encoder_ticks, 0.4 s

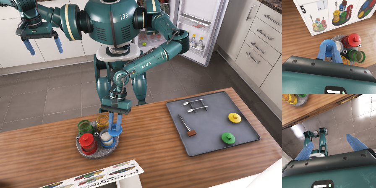R joints -3 120 34 123 -49 95 -135, 298 -292 329, 0 0 -100, 0 -100 0, 110. L joints 96 14 -101 80 72 -59 53, 604 -19 145, 50 -20 -84, -36 -93 1, 20. Torso joints 358. Base. Camera 1024 58 785, -68 6 -73, 10 99 -2
2008,3415,2435,3445,1492,3132,513,110,3140,2204,898,2953,2867,1375,2648,20,358,0,0,2048

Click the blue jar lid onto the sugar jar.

2008,3415,2435,3446,1492,3131,513,110,3122,2134,913,2895,2861,1384,2622,0,358,0,0,2048
